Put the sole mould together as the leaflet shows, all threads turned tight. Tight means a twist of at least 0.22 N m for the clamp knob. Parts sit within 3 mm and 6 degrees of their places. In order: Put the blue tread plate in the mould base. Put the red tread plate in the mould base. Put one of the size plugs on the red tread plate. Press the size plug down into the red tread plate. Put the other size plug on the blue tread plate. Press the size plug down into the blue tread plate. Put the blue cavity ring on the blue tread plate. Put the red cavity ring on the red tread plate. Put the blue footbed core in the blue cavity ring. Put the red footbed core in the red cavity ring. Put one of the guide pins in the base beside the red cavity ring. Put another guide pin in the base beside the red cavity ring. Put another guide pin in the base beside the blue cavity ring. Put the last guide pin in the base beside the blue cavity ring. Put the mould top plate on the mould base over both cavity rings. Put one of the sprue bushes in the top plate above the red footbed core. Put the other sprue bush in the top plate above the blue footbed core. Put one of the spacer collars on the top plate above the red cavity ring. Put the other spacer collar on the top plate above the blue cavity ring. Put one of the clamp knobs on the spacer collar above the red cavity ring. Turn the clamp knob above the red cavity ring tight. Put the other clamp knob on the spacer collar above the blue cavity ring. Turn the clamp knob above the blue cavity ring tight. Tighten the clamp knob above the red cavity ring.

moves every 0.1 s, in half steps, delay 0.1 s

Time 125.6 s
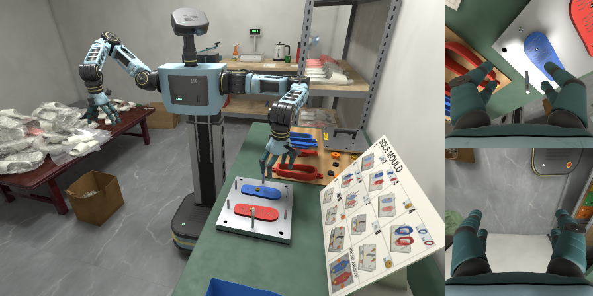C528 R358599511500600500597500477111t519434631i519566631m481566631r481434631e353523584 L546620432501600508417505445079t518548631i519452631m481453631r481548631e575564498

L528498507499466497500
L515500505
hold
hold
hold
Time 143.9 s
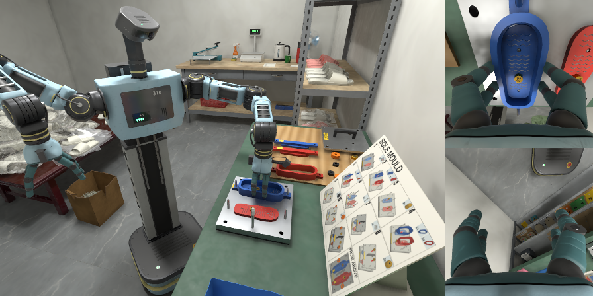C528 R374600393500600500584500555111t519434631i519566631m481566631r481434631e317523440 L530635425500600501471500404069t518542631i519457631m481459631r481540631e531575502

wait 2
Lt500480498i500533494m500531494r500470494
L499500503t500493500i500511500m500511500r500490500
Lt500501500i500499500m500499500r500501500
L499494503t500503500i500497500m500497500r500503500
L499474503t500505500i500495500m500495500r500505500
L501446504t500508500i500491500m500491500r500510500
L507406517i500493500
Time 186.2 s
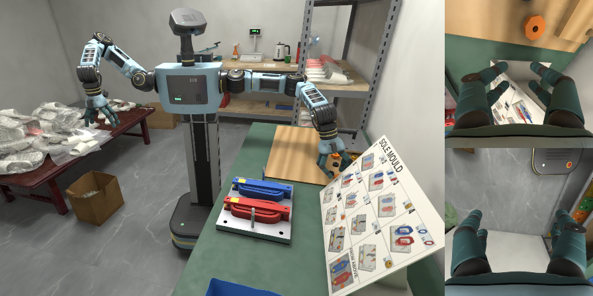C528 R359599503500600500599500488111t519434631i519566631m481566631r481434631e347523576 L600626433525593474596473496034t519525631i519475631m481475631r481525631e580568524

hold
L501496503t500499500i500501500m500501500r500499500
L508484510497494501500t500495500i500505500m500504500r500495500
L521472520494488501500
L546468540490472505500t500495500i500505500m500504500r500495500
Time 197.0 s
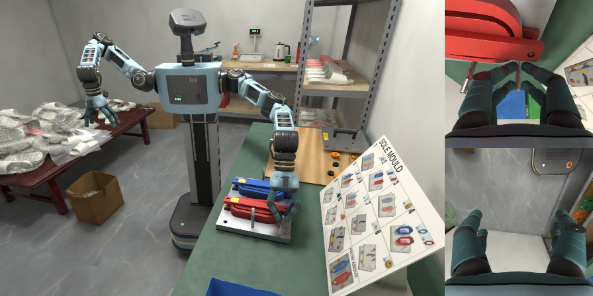C528 R359600503500600500599500488111t519434631i519566631m481566631r481434631e347523576 L540629383494588453599499485009t519513631i519489631m481486631r481514631e550579485

L502448504m500497500r500503500
L515414518500496500500i500499500
L530394539502488501500
L557408571503478502500
L580438599508470502500t500499500
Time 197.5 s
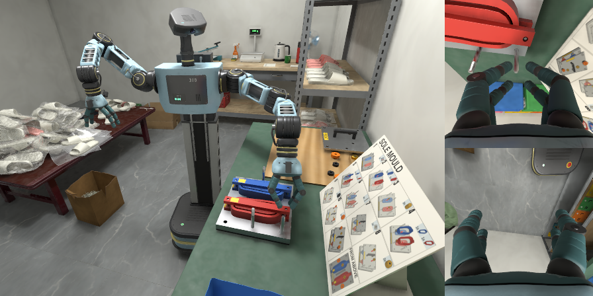C528 R359600503500600500599500488111t519434631i519566631m481566631r481434631e347523576 L542618384494588453599499487020t519518631i519482631m481482631r481518632e553575486

L598470619508464502500
L607488627508460502500
L613496629508458502500
L617498626509458501500
L620500621509458501500
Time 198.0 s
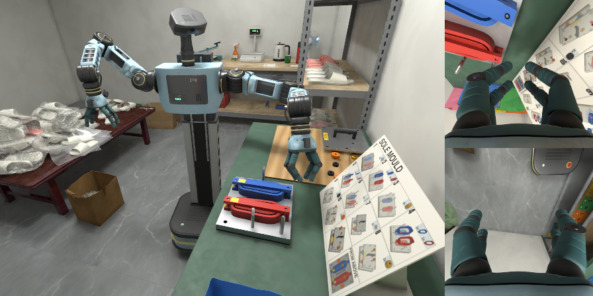C528 R359599503500600500599500488111t519434631i519566631m481566631r481434631e347523576 L562610408505590457599501513019t519517631i519482631m481482631r481518632e571572504

L625500617507456500500
L629500610504456500500
L635500605503456499500
L642500594503456499500
L647498586502456497500
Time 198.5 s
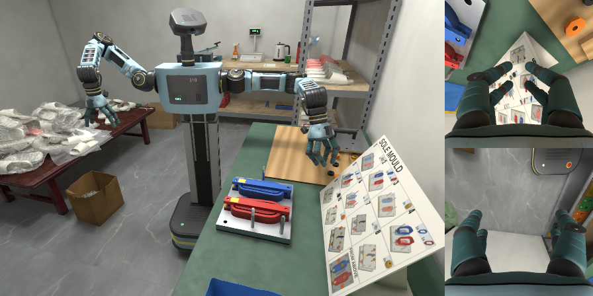C528 R359599503500600500599500488111t519434631i519566631m481566631r481434631e347523576 L588611430516591463591501541019t519517631i519482631m481482631r481518632e581566525

L650498574499456497500
L654498562498456496500
L660498554498456496500
L662498546497458493500
L662500541497458493500
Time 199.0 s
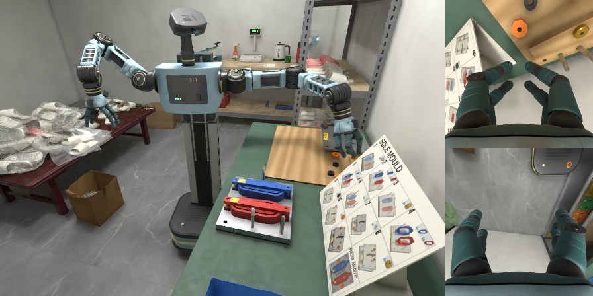C528 R359599503500600500599500488111t519434631i519566631m481566631r481434631e346523576 L618611443528591469575500566019t519517631i519482631m481482631r481518632e582562534

L657506538495460492500
L643514534494464494500
L621522528494468494500
L586528520494478494500
L553530514497486493500
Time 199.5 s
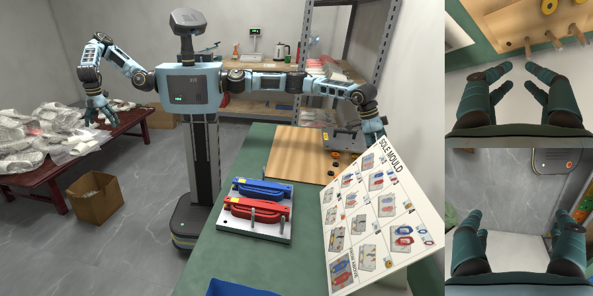C528 R360599503500600500599500488111t519434631i519566631m481566631r481434631e347523576 L648613450537589474556500583019t519517631i519482631m481482631r481518632e581566526

L525522509499492494500
L510512504499496497500
hold
hold
hold
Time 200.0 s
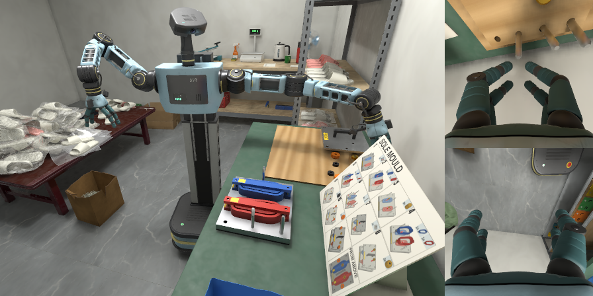C528 R360599503500600500599500488111t519434631i519566631m481566631r481434631e347523576 L653617451540588475552500585019t519517631i519482631m481482631r481518632e580568522

hold
hold
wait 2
L498514503
L497528501
L497538501
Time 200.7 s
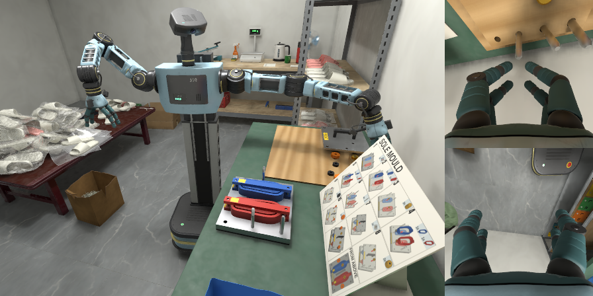C528 R360599503500600500599500488111t519434631i519566631m481566631r481434631e347523576 L653618451540588475552500585019t519517631i519482631m481482631r481518632e580568522

L497536501
L498524503
L498512503
hold
hold
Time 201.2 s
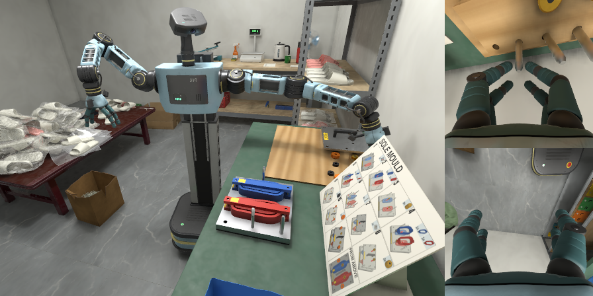C528 R360599503500600500599500488111t519434631i519566631m481566631r481434631e347523576 L653624451540588475552500585019t519517631i519482631m481482631r481518632e580569522

hold
Lt500495500i500505500m500506500r500494500
hold
Lt500495500i500505500r500494500
Lt500495500i500505500m500506500r500494500
Lt500499500i500503500m500506500r500494500
Li500501500m500506500r500494500
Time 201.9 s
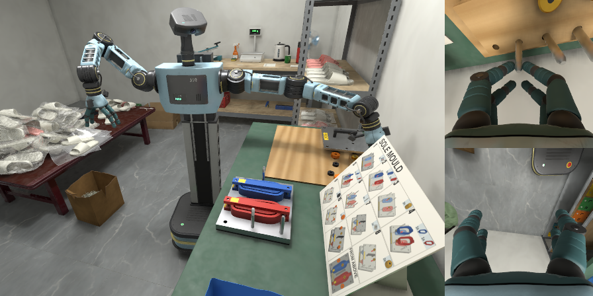C528 R360599503500600500599500488111t519434631i519566631m481566631r481434631e347523576 L653624451540588475552500585009t519512631i519487632m481488631r481511632e580569522

Lm500506499r500494499
Lt500493497i500510496m500507496r500492496
Lt500487495i500518492m500514492r500485492
Lt500483492i500524487m500520487r500479487
L499484502
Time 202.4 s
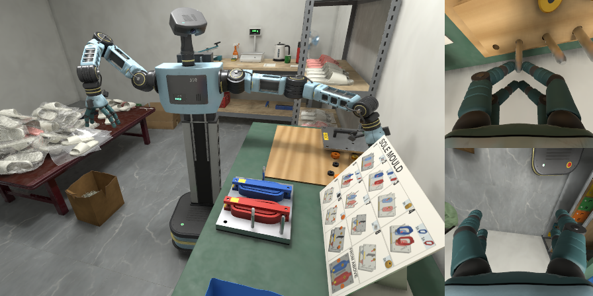C528 R360599503500600500599500488111t519434631i519566631m481566631r481434631e347523576 L653624451540588475552500585007t519511631i519488631m481494630r481505631e580569521

L499462502i500524488m500519489
L490428501500502500500t500486494
L476394497502504501500
L444384489502510501500
L406404477503518502500
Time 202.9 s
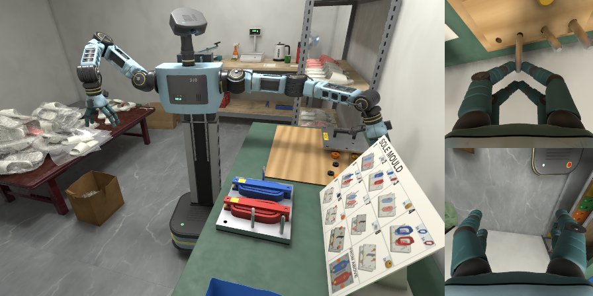C528 R360599503500600500599500488111t519434631i519566631m481566631r481434631e347523576 L652615450540588475553500585006t519510631i519488631m481494630r481505630e580567523

L370438467505526503500
L347468462507532504500
L337488460506534506500
L333498458506534506500
L333500458505536508500
